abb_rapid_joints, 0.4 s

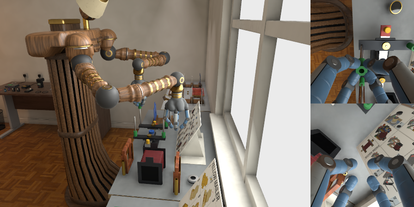R joints 57 79 -90 107 79 -93 50, 658 -299 239, 0 0 -100, 100 -1 0, 36, tips 0 -28 179, 28 0 179, 0 28 179, -28 0 179. L joints 23 82 -93 137 83 -94 -21, 380 -15 267, 0 1 -100, 71 71 0, 16, tips 0 16 179, 19 0 179, 0 -20 178, -18 1 179. Torso joints 396. Base. Camera 728 -1551 835, -14 93 -34, 99 14 -2
T_ROB_R: MoveAbsJ [56.9,79.0,-89.8,107.2,79.1,-93.2,50.2], vmax, fine, tool0;
T_ROB_R: g_MoveTo 36.3;
T_ROB_R: Set_thumb [0.0,-27.5,179.4];
T_ROB_R: Set_index [28.0,0.4,179.0];
T_ROB_R: Set_middle [-0.1,28.3,179.3];
T_ROB_R: Set_ring [-27.8,0.1,178.8];
T_ROB_L: MoveAbsJ [23.3,82.3,-93.1,137.0,82.5,-94.0,-21.4], vmax, fine, tool0;
T_ROB_L: g_MoveTo 16.5;
T_ROB_L: Set_thumb [0.0,16.4,178.7];
T_ROB_L: Set_index [18.6,-0.1,178.6];
T_ROB_L: Set_middle [-0.4,-19.7,178.2];
T_ROB_L: Set_ring [-17.6,0.5,178.9];
Set_torso [395.9];
Set_base [0.0,0.0,0.0];

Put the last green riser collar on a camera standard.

T_ROB_R: Set_thumb [0.0,-27.6,179.4];
T_ROB_R: Set_index [28.6,0.4,179.0];
T_ROB_R: Set_middle [-0.1,28.2,179.3];
T_ROB_R: Set_ring [-28.0,0.2,178.8];
T_ROB_L: MoveAbsJ [23.7,79.7,-97.8,136.2,77.3,-92.5,-22.2], vmax, fine, tool0;
T_ROB_L: g_MoveTo 1.6;
T_ROB_L: Set_thumb [0.0,4.7,172.4];
T_ROB_L: Set_index [0.6,-0.4,168.6];
T_ROB_L: Set_middle [-0.3,-3.0,168.9];
T_ROB_L: Set_ring [-0.5,2.1,168.9];
Set_base [0.1,-0.2,0.0];
